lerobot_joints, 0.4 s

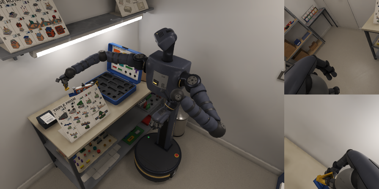R joints 82 74 -83 79 44 -95 92, 495 -661 295, -6 -13 -99, 1 -99 13, 0, tips 15 38 124, 24 51 126, 6 54 125, -10 43 56, -22 42 50. L joints 58 53 -31 133 69 -100 41, 437 201 389, 0 0 -100, -94 34 0, 21, tips 15 -29 125, 24 -65 125, 7 -65 125, -10 -41 66, -21 -39 60. Torso joints 845. Base. Camera 1040 549 1192, -61 -47 -64, -62 78 2
{"right_j1.pos": 82.2, "right_j2.pos": 73.9, "right_j3.pos": -83.4, "right_j4.pos": 78.7, "right_j5.pos": 43.8, "right_j6.pos": -94.7, "right_j7.pos": 92.0, "right_grip.pos": 0, "right_thumb_x.pos": 15.3, "right_thumb_y.pos": 38.2, "right_thumb_z.pos": 124.4, "right_index_x.pos": 23.8, "right_index_y.pos": 51.2, "right_index_z.pos": 125.9, "right_middle_x.pos": 6.2, "right_middle_y.pos": 53.9, "right_middle_z.pos": 125.0, "right_ring_x.pos": -10.0, "right_ring_y.pos": 43.1, "right_ring_z.pos": 55.9, "right_little_x.pos": -21.7, "right_little_y.pos": 41.6, "right_little_z.pos": 50.5, "left_j1.pos": 57.9, "left_j2.pos": 53.4, "left_j3.pos": -31.1, "left_j4.pos": 133.5, "left_j5.pos": 69.4, "left_j6.pos": -100.1, "left_j7.pos": 41.2, "left_grip.pos": 22, "left_thumb_x.pos": 14.7, "left_thumb_y.pos": -28.9, "left_thumb_z.pos": 124.7, "left_index_x.pos": 23.9, "left_index_y.pos": -65.2, "left_index_z.pos": 125.5, "left_middle_x.pos": 6.8, "left_middle_y.pos": -65.5, "left_middle_z.pos": 125.0, "left_ring_x.pos": -9.8, "left_ring_y.pos": -40.7, "left_ring_z.pos": 65.7, "left_little_x.pos": -21.1, "left_little_y.pos": -39.3, "left_little_z.pos": 59.5, "t1.pos": 845.2, "forward.pos": 0.0, "left.pos": 0.0, "turn_left.pos": 0.0}

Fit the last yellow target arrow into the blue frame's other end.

{"right_j1.pos": 78.5, "right_j2.pos": 71.3, "right_j3.pos": -82.7, "right_j4.pos": 65.5, "right_j5.pos": 46.8, "right_j6.pos": -93.6, "right_j7.pos": 95.6, "right_grip.pos": 0, "right_thumb_x.pos": 19.3, "right_thumb_y.pos": 54.6, "right_thumb_z.pos": 118.5, "right_index_x.pos": 23.4, "right_index_y.pos": 49.6, "right_index_z.pos": 124.7, "right_middle_x.pos": 6.1, "right_middle_y.pos": 47.8, "right_middle_z.pos": 122.4, "right_ring_x.pos": -10.1, "right_ring_y.pos": 43.3, "right_ring_z.pos": 55.8, "right_little_x.pos": -21.1, "right_little_y.pos": 40.8, "right_little_z.pos": 51.0, "left_j1.pos": 57.9, "left_j2.pos": 53.4, "left_j3.pos": -31.1, "left_j4.pos": 133.4, "left_j5.pos": 69.4, "left_j6.pos": -100.1, "left_j7.pos": 41.1, "left_grip.pos": 22, "left_thumb_x.pos": 14.6, "left_thumb_y.pos": -28.4, "left_thumb_z.pos": 124.9, "left_index_x.pos": 24.1, "left_index_y.pos": -65.6, "left_index_z.pos": 125.8, "left_middle_x.pos": 6.8, "left_middle_y.pos": -65.3, "left_middle_z.pos": 124.9, "left_ring_x.pos": -9.8, "left_ring_y.pos": -40.7, "left_ring_z.pos": 65.7, "left_little_x.pos": -21.7, "left_little_y.pos": -39.4, "left_little_z.pos": 59.0, "t1.pos": 845.2, "forward.pos": -0.1, "left.pos": 0.0, "turn_left.pos": 0.0}
